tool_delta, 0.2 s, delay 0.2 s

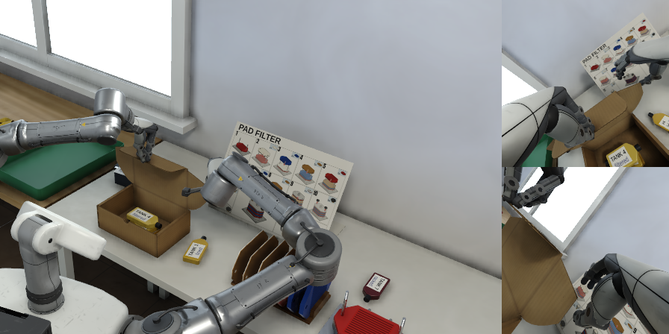R -34 956 1446, 1 84 54, 1 -54 84, 50, tips 13 18 134, 25 84 136, 6 84 135, -11 85 131. L -238 882 1451, 2 100 3, -54 4 -84, 0, tips 17 -41 135, 24 -50 134, 6 -51 135, -12 -52 132. Base. Camera 1152, 4 53 85, 100 -8 0

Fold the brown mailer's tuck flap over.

R500500501500500500499t500500500i500499500m501500500r500500500 L499506545518500500501t501487496i500501499m500500499r500497500 B500500500
